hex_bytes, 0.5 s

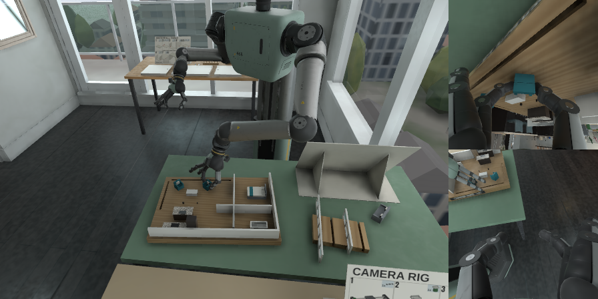R -293 648 1284, -16 70 -69, -98 0 22, 56, tips 0 -37 145, 23 98 133, 0 36 147, -23 100 132. L -97 816 854, -33 90 -29, 67 1 -74, 27, tips 0 24 144, 23 -92 138, 0 -20 146, -23 -103 128. Base. Camera 868, -2 59 81, 100 3 0

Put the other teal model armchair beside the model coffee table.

8018038038008008008E28008008008008008008008008008008008007FD800804800800800C228008E784880080D8068006BA87C800800800800800800
